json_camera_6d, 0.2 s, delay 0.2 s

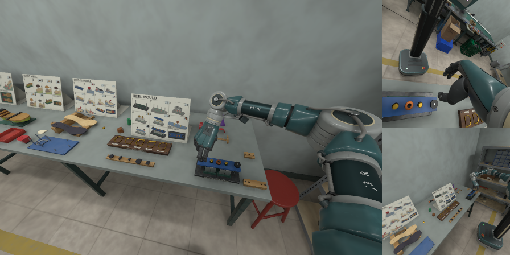R 68 111 547, 1 74 67, -56 56 -61, 46, tips 15 16 124, 24 77 126, 7 78 125, -10 40 66, -22 39 59. Base. Camera 668, 0 -75 -66
{"arm": {"position": [0.068, 0.111, 0.547], "rotation": [0.830, 0.368, -0.419, -0.558, 0.557, -0.615], "gripper": 0.046, "thumb": [0.015, 0.016, 0.124], "index": [0.024, 0.077, 0.126], "middle": [0.007, 0.078, 0.125], "ring": [-0.010, 0.040, 0.066], "little": [-0.022, 0.039, 0.059]}, "base": [0.000, 0.000, 0.000]}

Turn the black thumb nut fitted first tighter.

{"done": true}
